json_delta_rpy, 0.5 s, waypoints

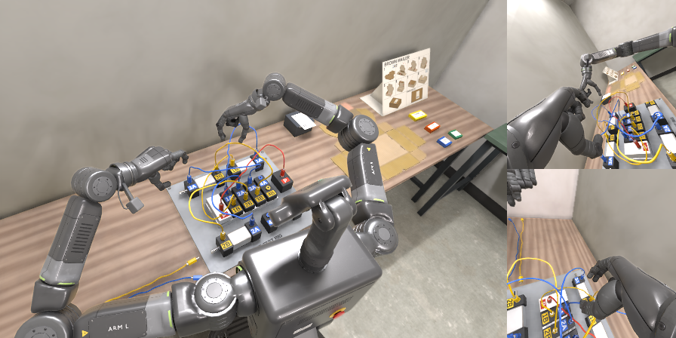R 508 7 1151, -24 18 -95, 60 80 0, 45, tips 15 16 124, 23 76 125, 7 77 125, -9 41 66, -21 39 60. L 365 222 1211, 18 -51 -84, -39 75 -54, 39, tips 15 -10 115, 15 -84 117, 6 -44 74, -10 -40 66, -22 -39 59. Base. Camera -171 291 1863, 56 -32 -76, -39 -92 10

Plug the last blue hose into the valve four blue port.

{"right": {"position": {"x": -0.5, "y": 0.2, "z": 0.1}, "thumb": {"thumb_x": 0.0, "thumb_y": -0.1, "thumb_z": 0.0}, "middle": {"middle_x": 0.0, "middle_y": 0.1, "middle_z": 0.0}, "ring": {"ring_x": 0.0, "ring_y": 0.0, "ring_z": -0.1}, "little": {"little_x": -0.6, "little_y": 0.7, "little_z": -0.5}}, "left": {"position": {"x": -44.1, "y": 80.4, "z": -157.2}, "rotation": {"roll": 12.4, "pitch": 7.9, "yaw": 18.9}, "thumb": {"thumb_x": -0.6, "thumb_y": 0.3, "thumb_z": 0.2}, "index": {"index_x": 0.0, "index_y": 0.0, "index_z": 0.2}, "middle": {"middle_x": 0.0, "middle_y": 0.0, "middle_z": 0.1}, "ring": {"ring_x": -0.1, "ring_y": -0.3, "ring_z": -0.5}, "little": {"little_x": 0.2, "little_y": 0.0, "little_z": 0.1}}, "base": {"forward": 0.1, "left": -0.1, "turn_left": 0.0}}
